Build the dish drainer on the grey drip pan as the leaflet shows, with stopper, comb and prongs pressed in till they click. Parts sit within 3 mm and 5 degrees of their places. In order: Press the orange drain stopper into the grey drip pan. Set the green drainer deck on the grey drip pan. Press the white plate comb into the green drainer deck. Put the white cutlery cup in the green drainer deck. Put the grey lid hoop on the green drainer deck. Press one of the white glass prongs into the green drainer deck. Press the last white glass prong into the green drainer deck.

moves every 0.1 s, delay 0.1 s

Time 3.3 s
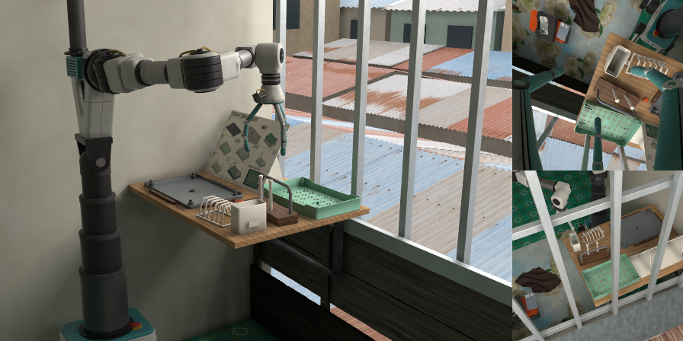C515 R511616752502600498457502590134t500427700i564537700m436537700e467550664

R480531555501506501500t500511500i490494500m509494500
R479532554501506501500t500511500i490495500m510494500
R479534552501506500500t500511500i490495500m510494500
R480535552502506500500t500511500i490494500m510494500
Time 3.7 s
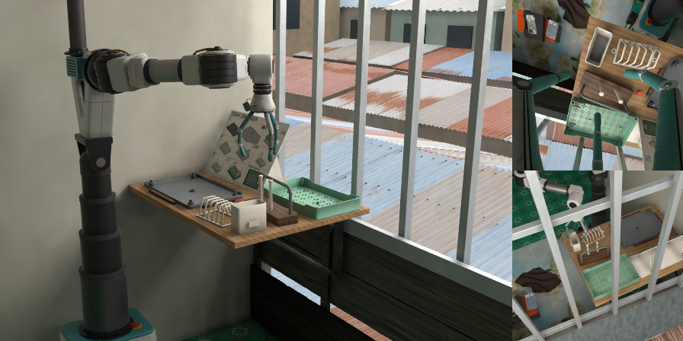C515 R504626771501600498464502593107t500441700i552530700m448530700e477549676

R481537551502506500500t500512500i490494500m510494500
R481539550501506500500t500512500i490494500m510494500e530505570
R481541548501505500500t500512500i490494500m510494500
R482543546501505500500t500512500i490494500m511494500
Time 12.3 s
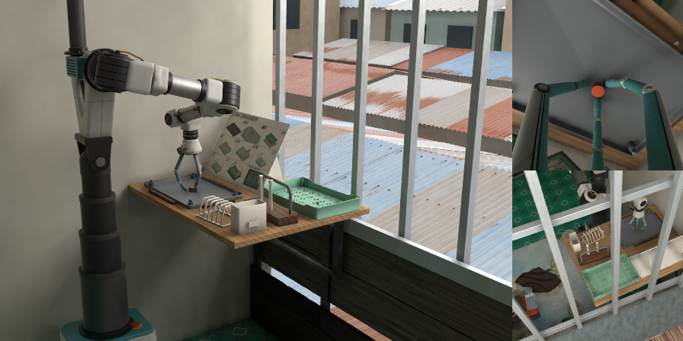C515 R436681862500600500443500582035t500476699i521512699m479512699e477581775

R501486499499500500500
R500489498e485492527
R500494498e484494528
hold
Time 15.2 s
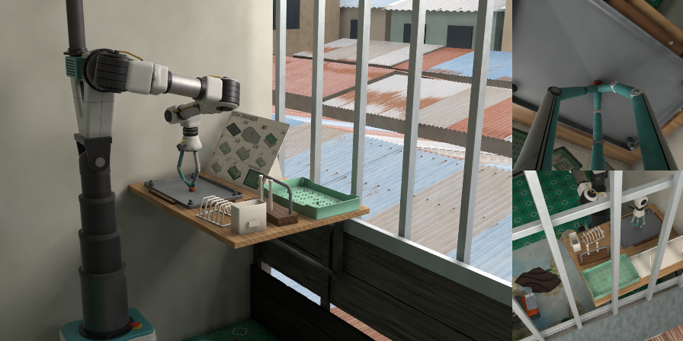C515 R436679862500600500443500582000t500497698i504502698m497502698e477579776

R500510497i450472464
R500502497
R501491497t500493502i505504502m494503502
R504475496t500487502i510506502m489506502
R509460494501499500500t500482501i514509501m484508501
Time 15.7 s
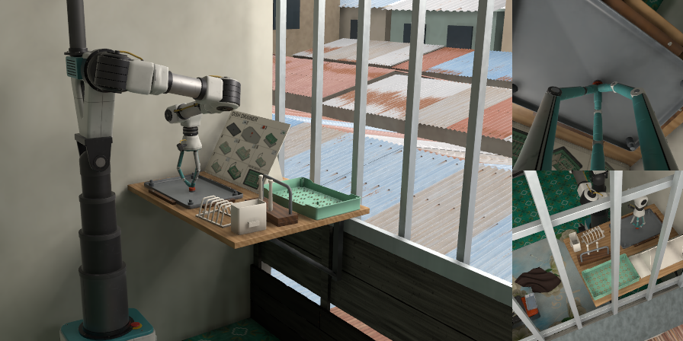C515 R436677862500600499443501582000t500495698i505503699m496503699e477579775

R520454488500498500500t500481501i517510501m483510501e501471509
R531456483500497500500t500483500i516509500m484509500e504470503
R543461477500496500500t500483500i516509500m484509500e507471495
R550467474500495500500t500483500i516509500m484509500
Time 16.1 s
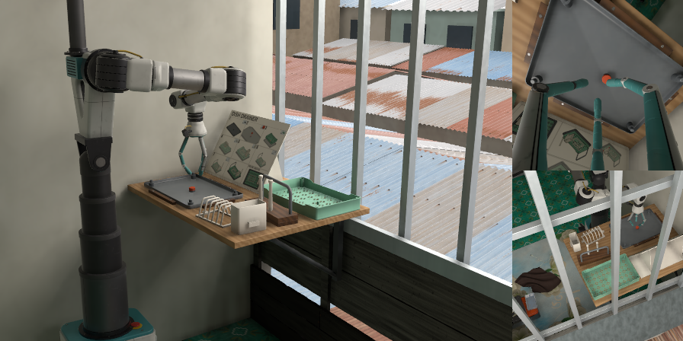C515 R443662858500600500441500581045t500470699i525514700m475515700e482570770

R556473471500494500500t500483500i516509500m484509500
R559478470499494500500t500483500i515509500m485509500
R560483469499494500500t500483500i515509500m485509500
R560485469499494500500t500483500i515509500m485509500
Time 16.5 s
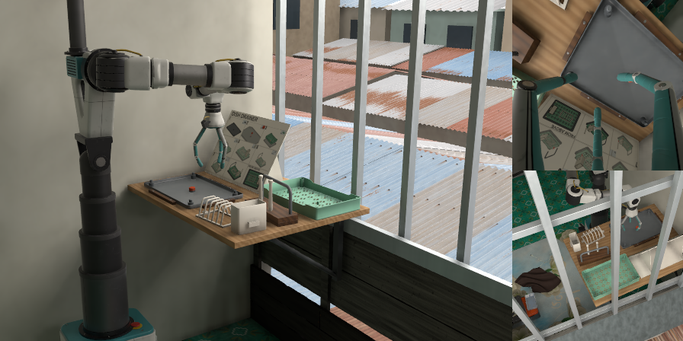C515 R462653849500600500436500577090t500448699i544526700m456526700e489563755

R560487469500494500500t500483500i516509500m484509500e503487492
R561489469500494500500t500483500i516509500m484509500e502487493
R561491469500494500500t500483500i515509500m485509500e501489496
R562492469500494500500t500488500i511506500m489506500e500491500
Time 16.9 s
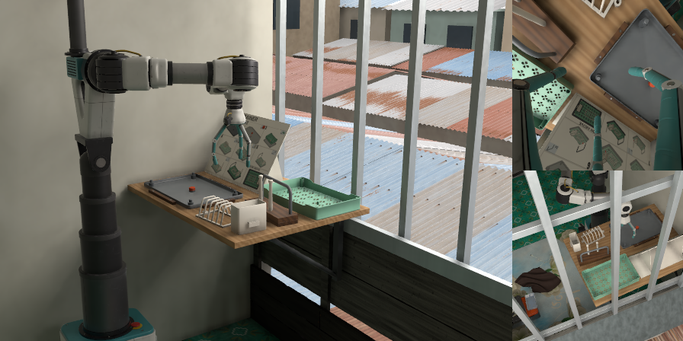C515 R482648838500600500430500572136t500425700i565537700m435537700e492559742

R561494468500494500500
R561496468500494499500
R561497468500494499500
R561498468500494499500
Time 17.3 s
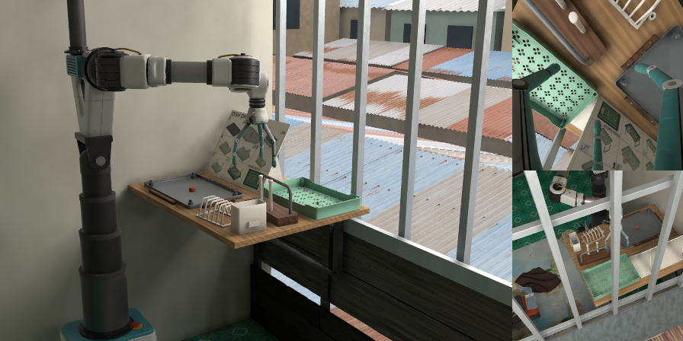C515 R503645828500600500425500566155t500416700i573542700m427542700e493558731

R561499468500494500500
R560501467499494500500e500496514
R560503467499494500500e500497517
R560506468500494499500e501498521
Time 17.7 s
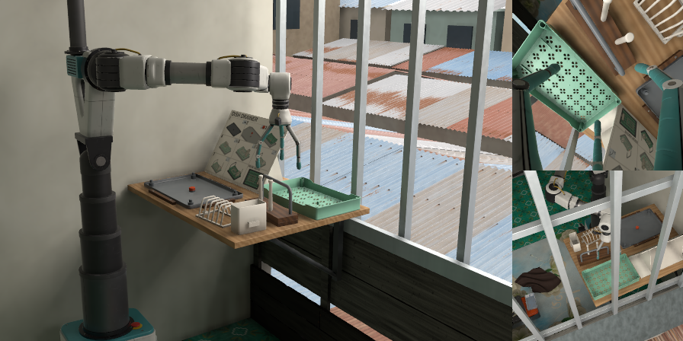C515 R521645818499600500421500562155t500416700i573542700m427542700e493558726

R560511469500494499500
R558517469500494499500
R553526472500495500500
R547535475500495499500
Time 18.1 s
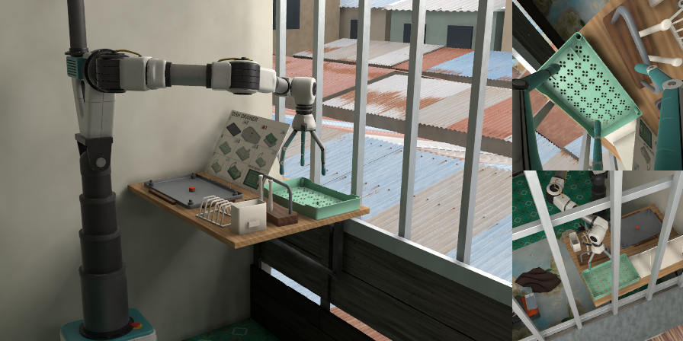C515 R544649806499600500417500555155t500416700i573542700m427542700e493560726

R536544480500496499500
R526548486
R516544491e495518534
R508535495
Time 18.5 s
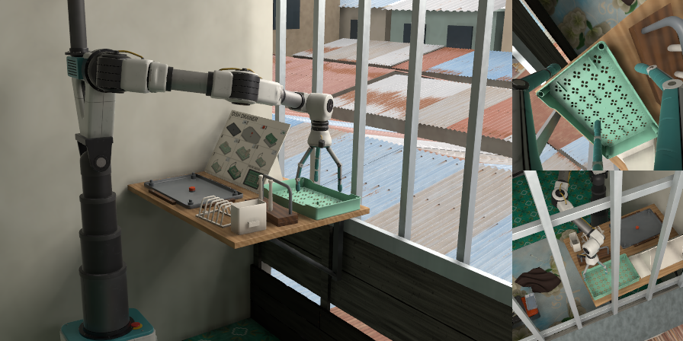C515 R556663800499600500414499552155t500416700i573542700m427542700e492569733

R503521498
R501511498
hold
hold
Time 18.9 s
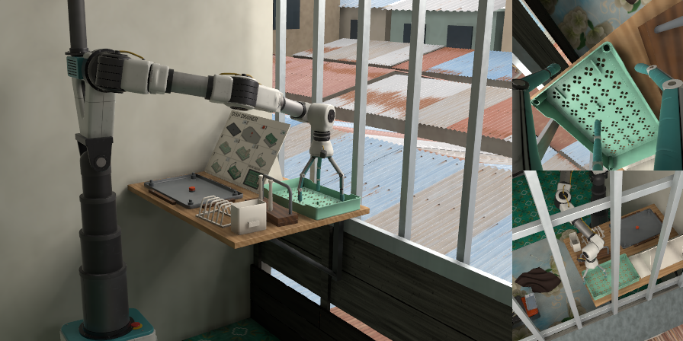C515 R557670799500600500414500552155t500416700i573542700m427542700e491573737

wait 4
R500501500
hold
hold
R500508500
R499516501
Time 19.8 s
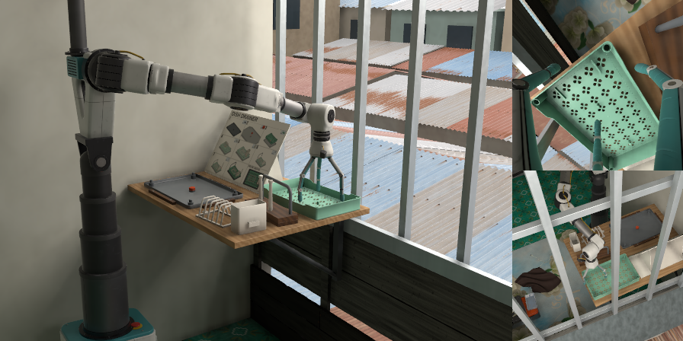C515 R557670800500600500414501552155t500416700i573542700m427542700e491573737

R499523500
R499526500t500503500i499499500m501499500
R500525499t500504500i497498500m503498500
R500523500
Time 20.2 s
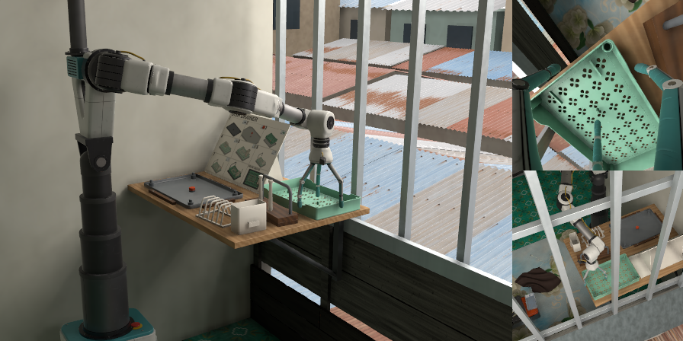C515 R557677800500600500414500552152t500418700i572541700m428541700e490577740

R500516500t500502500i497499500m503499500
R501509499t500506501i493496501m507496501
Rt500501500i499500500m501500500
Rt500501499i500500499m501500499
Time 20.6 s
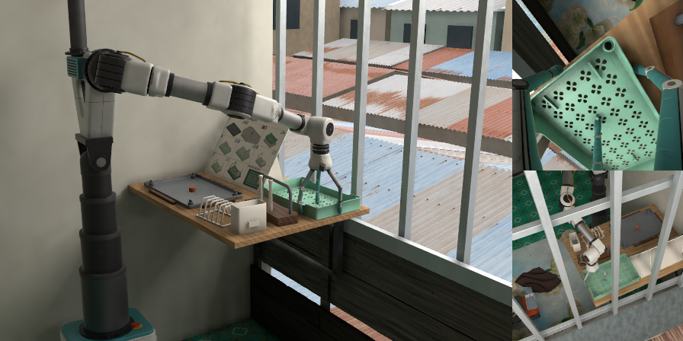C515 R556681800500600500414500552141t500424700i566538700m432539700e489580743

Rt500503499i499499499m502498499
Rm503498500
Rt500506500i496498500m505497500
Rt500501500i496498500m501499500
Ri499500500
Rt500506501i494496501m507496502
Rt500509501i492495501m510494502
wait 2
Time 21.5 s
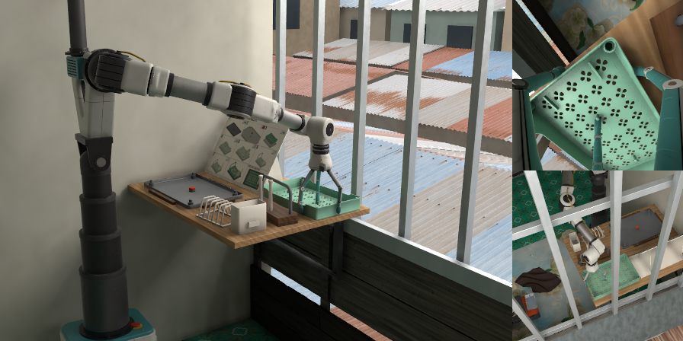C515 R557682800500600500414500552136t500427699i564537699m434538699e489581742

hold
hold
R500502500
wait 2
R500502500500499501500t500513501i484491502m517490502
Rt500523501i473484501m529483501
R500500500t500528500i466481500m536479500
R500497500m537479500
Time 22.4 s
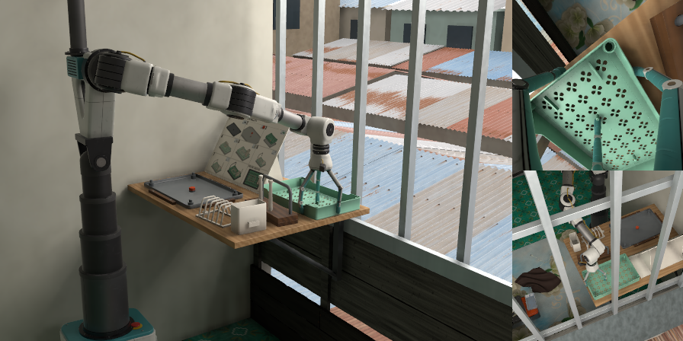C515 R556682800500600500414500551134t500429699i563536700m434538699e488581743

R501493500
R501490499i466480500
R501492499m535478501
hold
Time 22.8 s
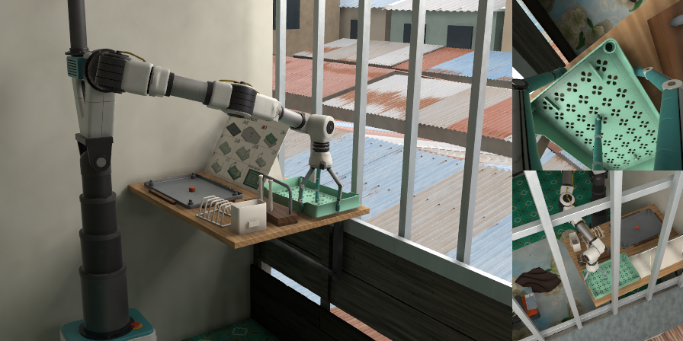C515 R556679800500600499414500551133t500430699i563537700m435539699e489580742

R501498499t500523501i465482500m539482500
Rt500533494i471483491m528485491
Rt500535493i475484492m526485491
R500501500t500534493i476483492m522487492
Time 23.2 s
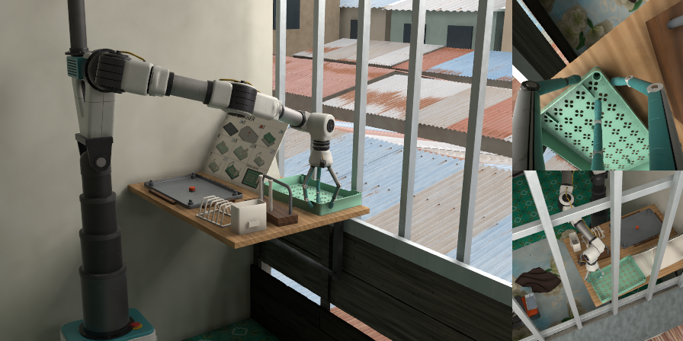C515 R557678799500600499414500551046t500462698i524516698m482511696e489579741

Rt500530494i480481493m511493497
Ri480480493
Rt500511497i491493497m500500501
Rt500497500i502505500m496503501
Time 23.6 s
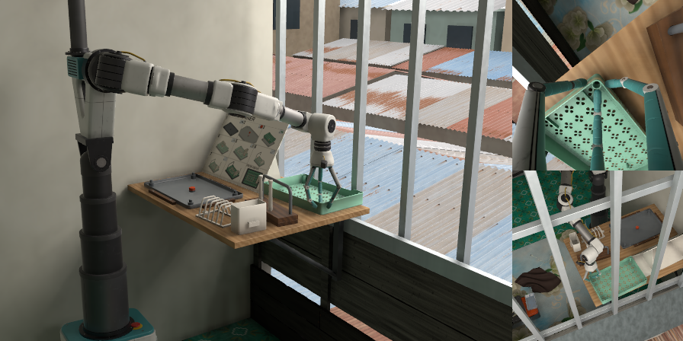C515 R557678797500600499414500552022t500471698i519510697m498501691e489579740

Rt500496500i503507500m495503501
Rt500497500i503507500m495503500
R499501504t500501499i504504500m496502500
Rt500502499i504502500m497502500
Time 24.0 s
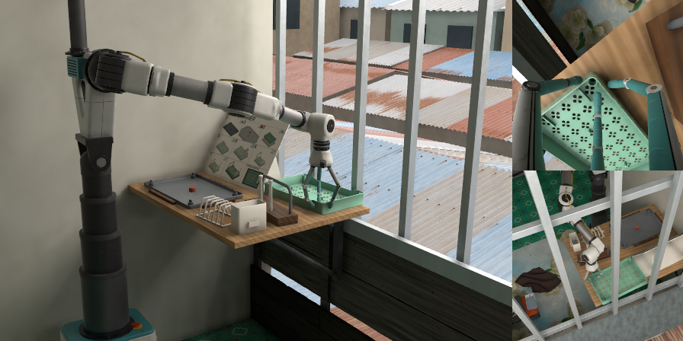C515 R557678799500600499414500551038t500461699i523516697m493505692e489579741

Rt500496500i509504501m484509504
Rt500489501i514506502m473515506
Rt500481501i518508502m469518506
Rt500477500i518509501m473515503
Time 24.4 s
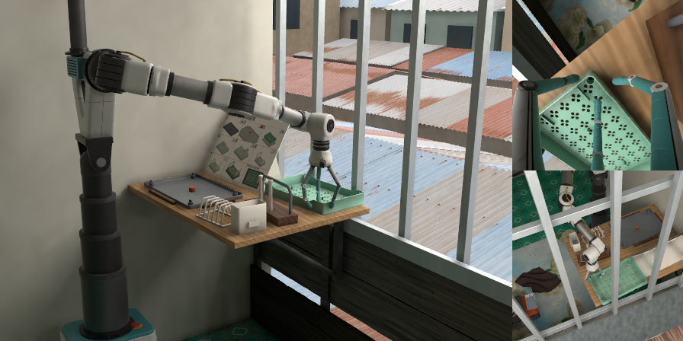C515 R556678800500600500414500551068t500452699i535522699m472516697e489579742

Rt500482500i517509501m479512502
Rt500486500i517509500m482510501
Rt500487500i516508500m483510500
Rt500485500i516508500m484509500
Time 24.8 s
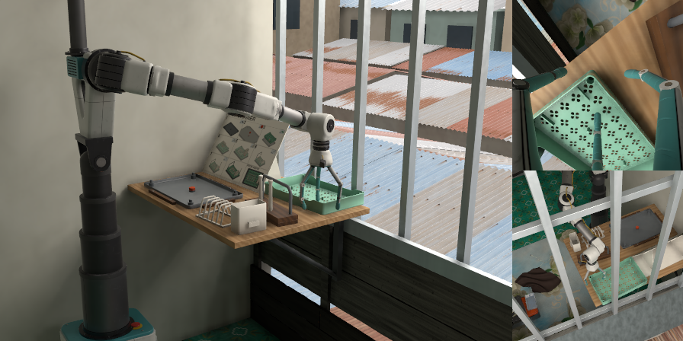C515 R556678800500600500414500551117t500430699i554532700m446531700e489579741

Rt500488500i512507500m487508500
Rt500494500
Rt500501501m497502500
hold
R500498499t500503500i501500500
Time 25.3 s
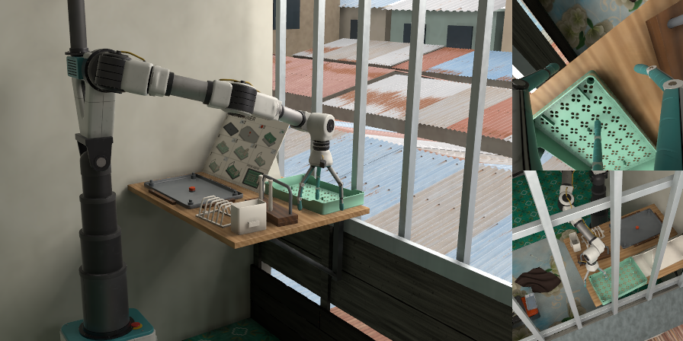C515 R556678800500600500414500551153t500415700i571541700m428541700e489579741

R500491499e502486507
R501480499e503479503
R501469500
R500464499500500500500t500499500i501501500m499500500
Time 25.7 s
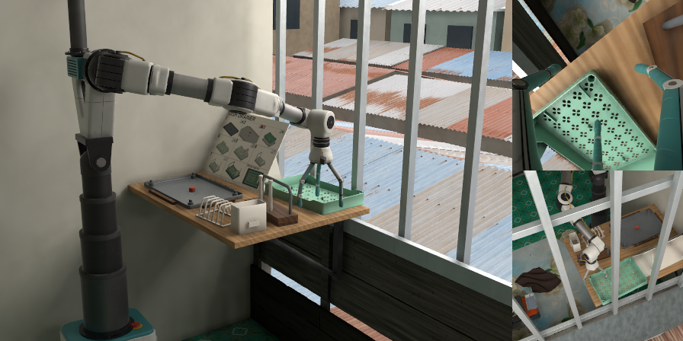C515 R557674800500600500414500551152t500418699i572541700m428541700e490576740

R500465499
R500474499t500499500
hold
hold
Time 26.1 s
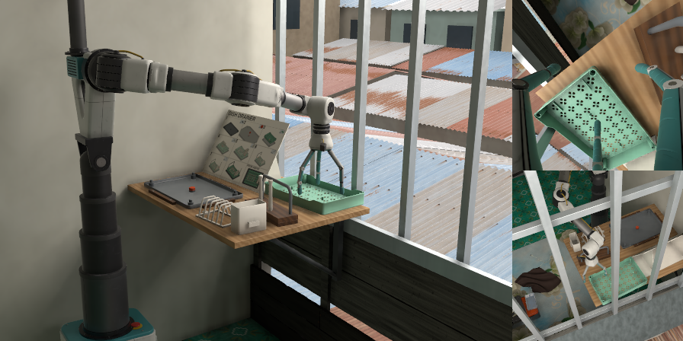C515 R556663800500600500414500551154t500417699i573542700m428542700e492570735

hold
hold
B499498505
B496490518
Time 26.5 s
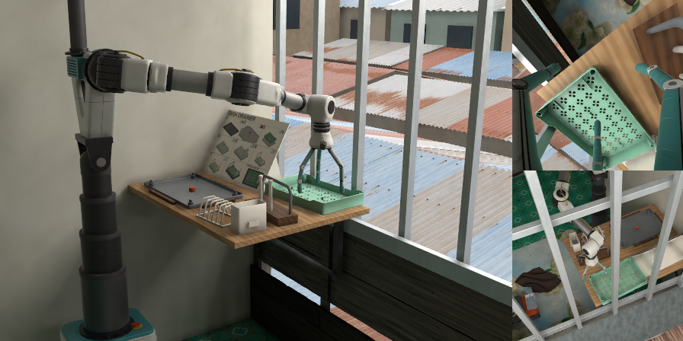C515 R556662800500600500414500551154t500416699i573542700m428542700e492569735

R500502499 B492479535
B489470550
B487465559
B487464560
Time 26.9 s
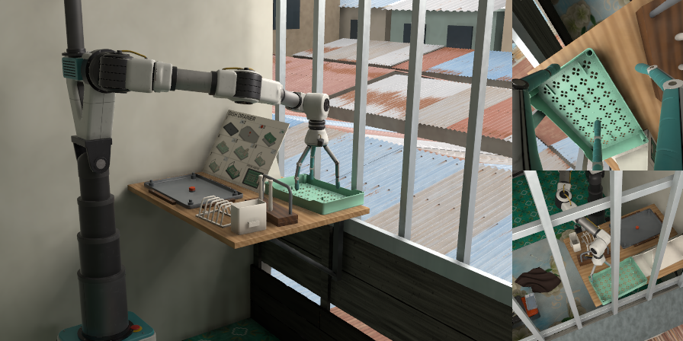C515 R553662812500600500409500541154t500416699i573542700m428542700e496570738

B488468554
B491477541
B495489523
hold
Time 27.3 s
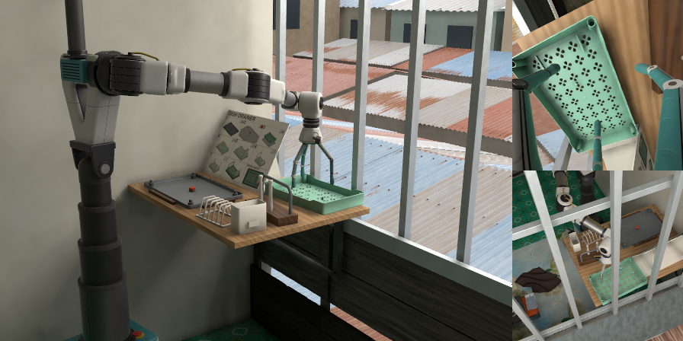C515 R549663824500600500404500528154t500416699i573542700m428542700e502570745

hold
hold
hold
hold
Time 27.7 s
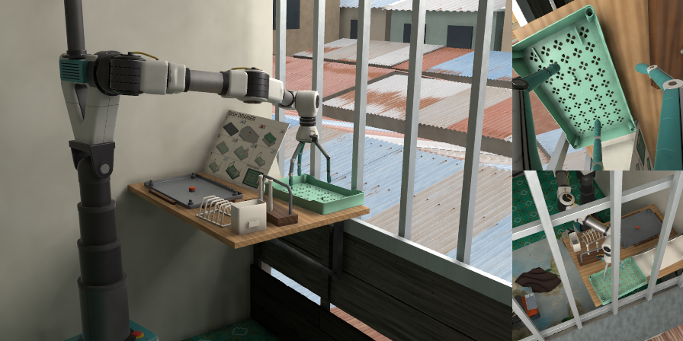C515 R547662827500600499404500527154t500416699i573542700m428542700e501569747

hold
hold
hold
hold
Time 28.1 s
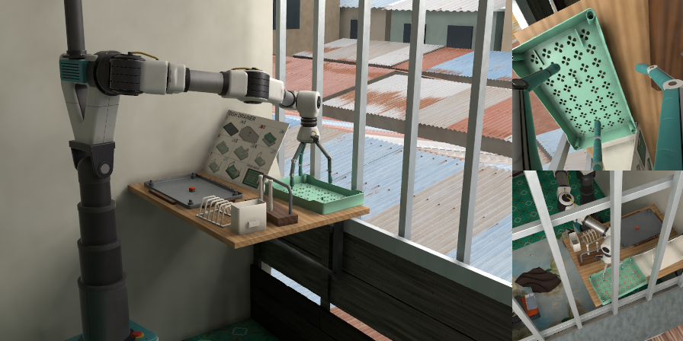C515 R548662826500600500404500527154t500416699i573542700m428542700e502569746

R501500498
R504496495500502500500
R509492491500504500500
R517488484500508500500
R524485477500512500500
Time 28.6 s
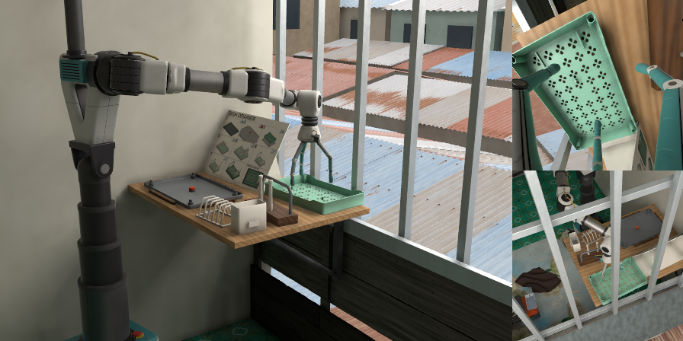C515 R549661825500600500404500529154t500416699i573542700m428542700e502569745

R528485472500514500500
R528487472501514500500
R522492477500511500500
R516497484500508500500
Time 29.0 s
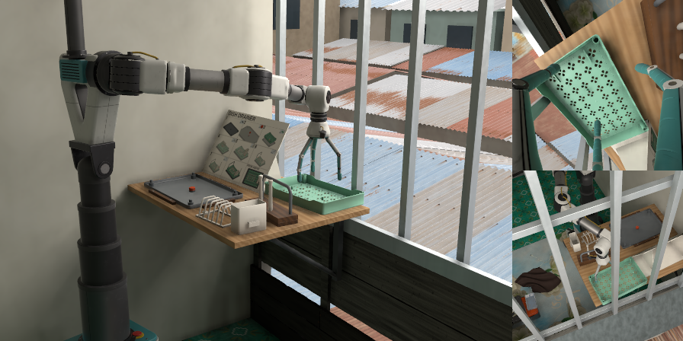C515 R557656816500600500410500543154t500416699i573542700m428542700e504567741

R509500492
hold
hold
hold
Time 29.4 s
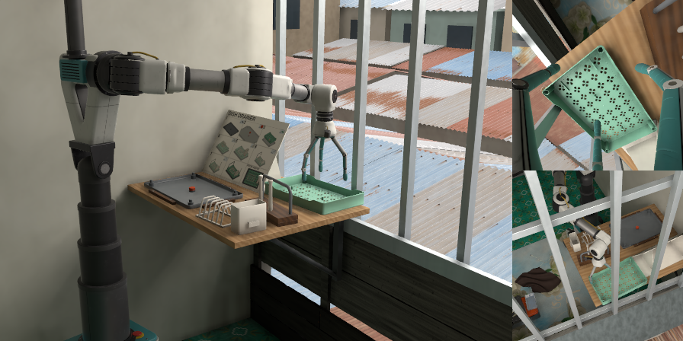C515 R561655812500600500413501549154t500416699i573542700m428541700e504567739

hold
hold
hold
R502501499
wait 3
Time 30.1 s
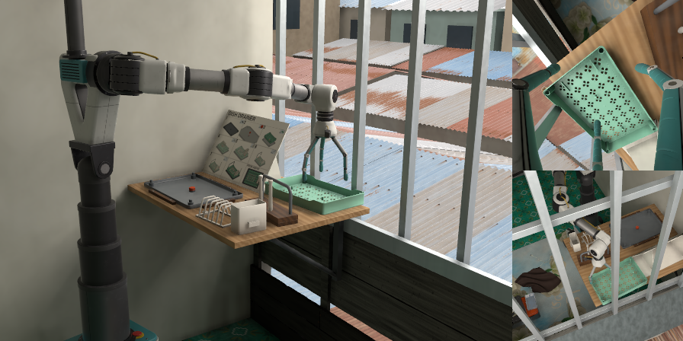C515 R561655812501600500413501549154t500416699i573542700m428541700e504567739

R502507500
R503514501
R505528503e491506527
R506538505500499501500
R506539505
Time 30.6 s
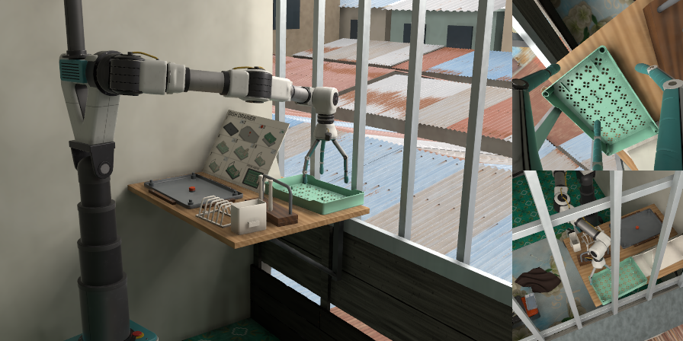C515 R562657812501600500413501549154t500416699i573542700m428541700e503569742

R505532504
R504520502
hold
R503504501
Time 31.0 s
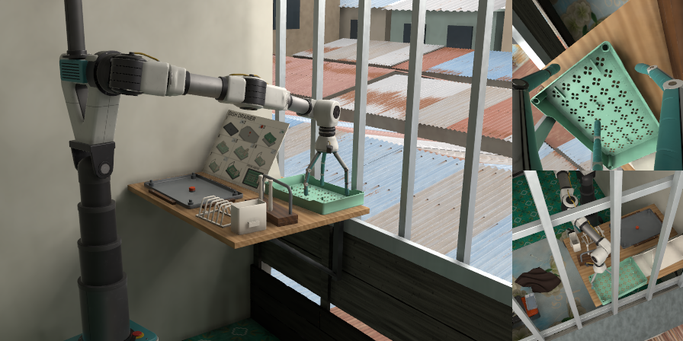C515 R563669813499600500412500548154t500416699i573542700m428541700e499575751

hold
R502502501
hold
R502506501
R503513501
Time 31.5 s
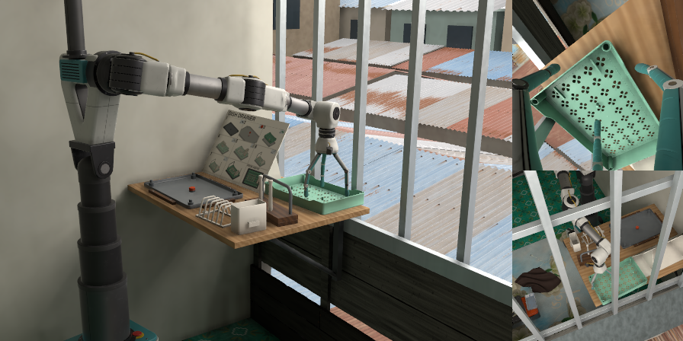C515 R563670814500600500412500548154t500416699i573542700m428541700e498576752

R503520501501500500500
R503525502
R503526502t500504500i496498500m503498500
R504525502500500499500t500505501i495497501m506497501
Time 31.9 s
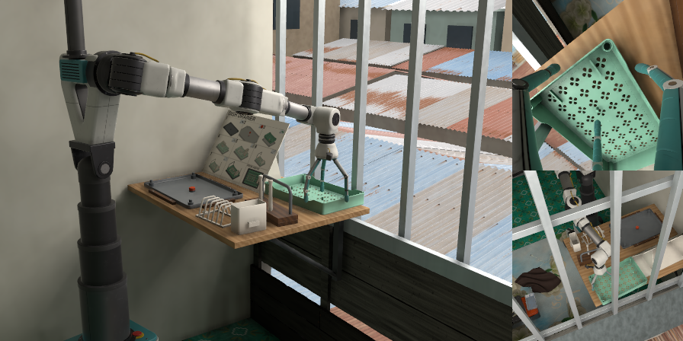C515 R563676814500600501412500548154t500417699i573542700m428541700e496579755

R504521502500500499500t500502500i499499500m501500500e480508528
Rt500502500i499499500m501500500e486502521
Rt500506501i493496501m506497501
Rt500501500i499499500m501499500
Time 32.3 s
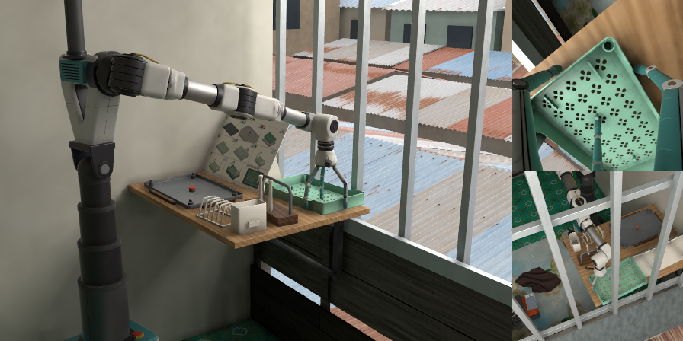C515 R563682814501600501412501548146t500421700i569540700m431540700e491584762

R504503501t500505501i494497501m507496501
Rt500504500i495497500
hold
Rt500504500m506496500
hold
Ri495497501
R504503502
hold
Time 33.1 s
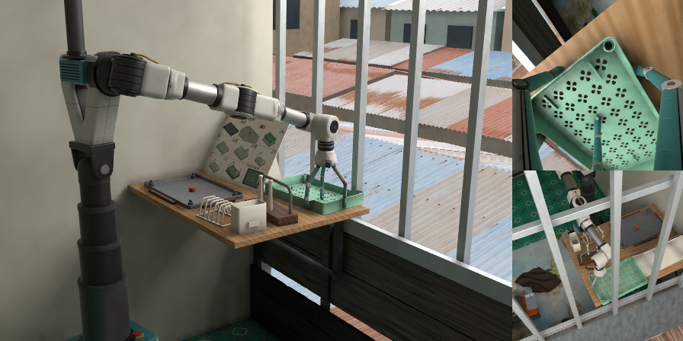C515 R563682814501600501412501548137t500425700i564537700m434538700e491584762

Rt500506501i493496501m509495502
Rt500511501i487493501m515492502
Rt500514501i483491501m519490502
hold
Rm519489502
hold
hold
Rt500520501i474485501m528483501
Rt500522501i472484501m530482501
Ri471484501m531481501
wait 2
R505501501e498493504
R504499500e505490497
R505494498
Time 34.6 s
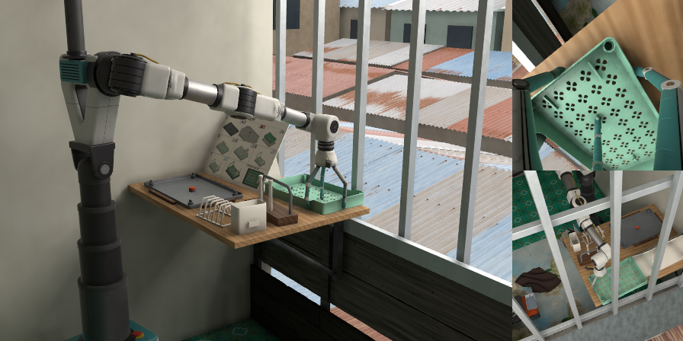C515 R563682814501600501412500548134t500427700i563537700m435538700e492584761

R504491496
R504492496500500501500
hold
hold
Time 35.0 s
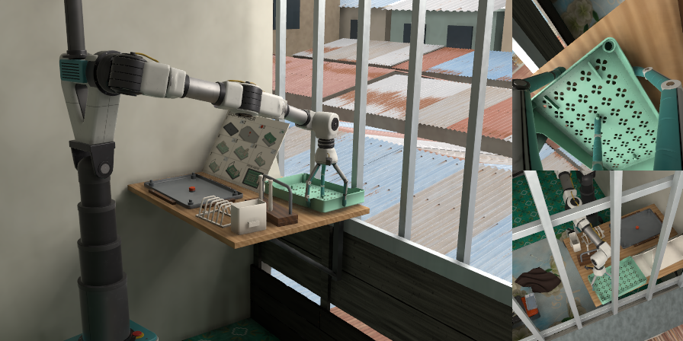C515 R563679812501600500412501548134t500428700i563537700m435537700e496581755

hold
hold
Ri470485501
R503501501
R503499501
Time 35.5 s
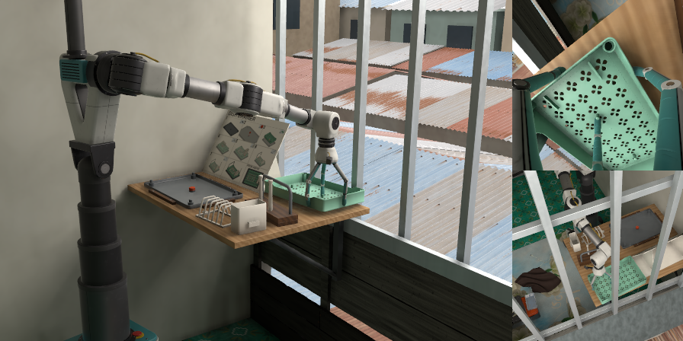C515 R563678812501600500412501548134t500428700i563537700m435537700e496580755

R503490500501500501500
R502478499
R501461498m532482501
R499447496
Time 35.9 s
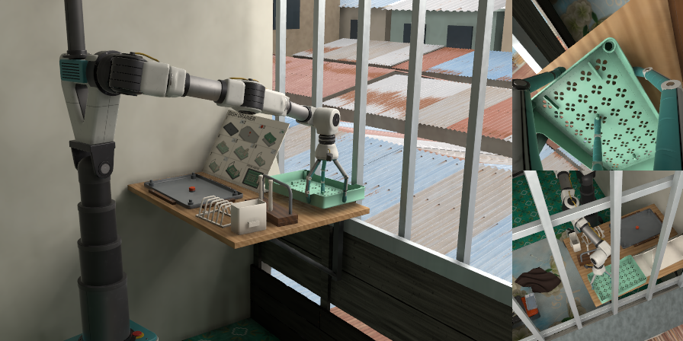C515 R563674812500600500412500548134t500428700i563537700m435537700e498578752

R497437492e519455469
R495434488e516453469
R491434483e513453467
R487437477
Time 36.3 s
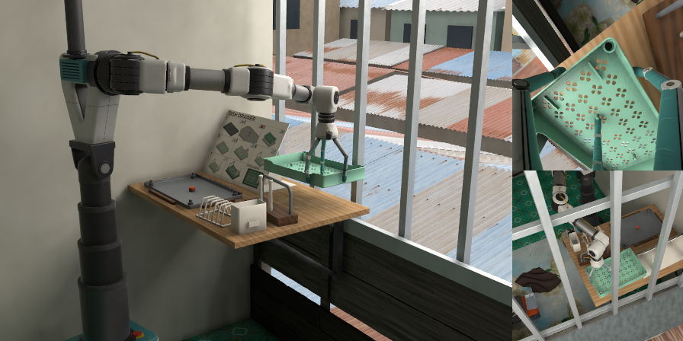C515 R562653809501600500412501548134t500428700i563537700m435538700e505566738

R483441469
R478447462
R474455455
R470464450501500502500
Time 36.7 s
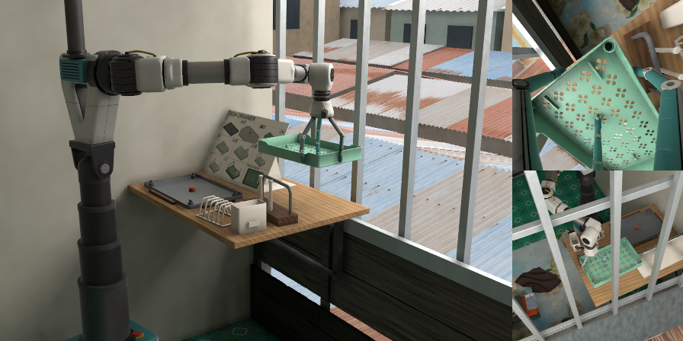C515 R555633799501600500412501548134t500428700i563537700m435538700e508555719

R466473447e495482446
R462481446t499521501i470486501m533483501
R457489452
R452495461
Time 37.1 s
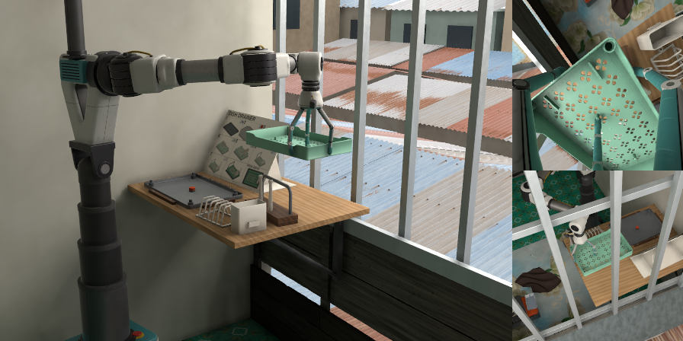C515 R543623781501600500413500549134t500428700i563537700m435538700e506550696

R446501476501501502500
R440506490t499520501m531480501
R437511504e502496507
R437514515e507495522
